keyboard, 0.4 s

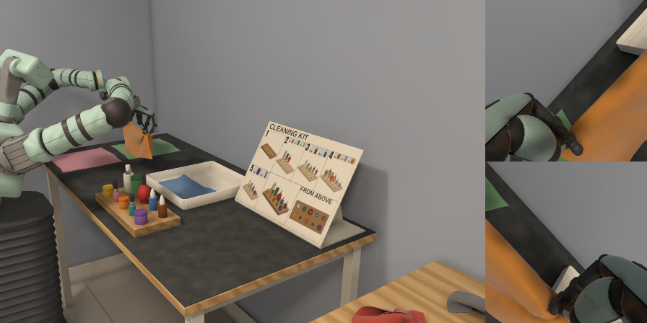R -362 469 1756, 0 100 0, 82 0 58, 0, tips 10 41 101, 17 32 102, 3 49 105. L -479 468 1906, 0 100 1, -82 1 -57, 0, tips 9 -49 98, 16 -30 100, 4 -58 103. Base. Camera 1461, 0 32 95, 100 0 0

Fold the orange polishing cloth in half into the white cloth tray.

R> a4 r1 s3 L> a5 r1 s3
